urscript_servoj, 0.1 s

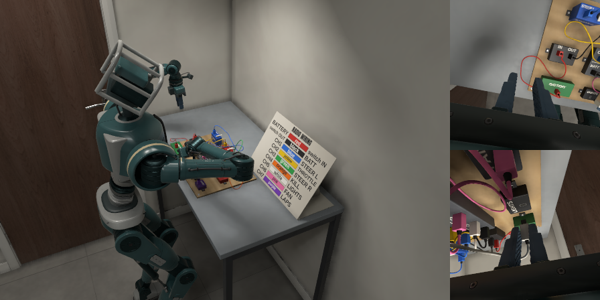R joints 84 19 -105 123 -122 35 27, 283 126 78, -2 72 -69, -100 0 2, 13. L joints 88 85 -70 119 96 -102 -146, 358 389 203, 8 0 -100, 0 -100 0, 25. Torso joints 396. Base. Camera -169 -1259 1109, 35 74 -57, 90 -43 -1
servoj([1.4594, 0.3354, -1.8280, 2.1407, -2.1379, 0.6135, 0.4640]) # right
rq_move(226) # right
servoj([1.5314, 1.4921, -1.2175, 2.0800, 1.6751, -1.7778, -2.5412]) # left
rq_move(198) # left
set_torso([0.396])
set_base([0.000, 0.000, 0.0000])

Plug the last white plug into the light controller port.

servoj([1.4389, 0.3303, -1.8397, 2.1291, -2.1611, 0.6092, 0.4559]) # right
rq_move(255) # right
servoj([1.5311, 1.4927, -1.2177, 2.0799, 1.6754, -1.7768, -2.5418]) # left
